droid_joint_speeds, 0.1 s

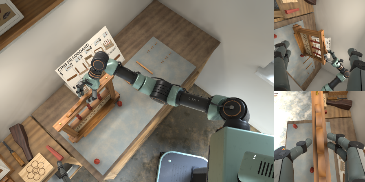R joints 59 15 53 43 -95 29, 731 -257 366, 33 52 -79, 86 -51 2, 33, tips 0 -26 145, 12 25 147, -12 25 146. L joints 44 1 101 37 -98 156, 661 106 486, 57 -58 -57, 41 -41 82, 126, tips 0 75 145, 12 -74 147, -12 -74 147. Torso joints 881. Base. Camera 401 60 1415, 7 -36 -93, -98 -19 0

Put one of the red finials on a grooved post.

[0.01, -0.01, 0.37, -0.02, -0.28, -0.25, 0.70, 0.000, 0.000, 0.000, 0.000, 0.000, 0.000, 0.000, 0.000, 0.000, 0.00, 0.01, 0.00, 0.02, 0.00, 0.00, 0.00, 0.000, 0.000, 0.000, 0.000, 0.000, 0.000, 0.000, 0.000, 0.000, 0.000, 0.000, 0.000, 0.00]
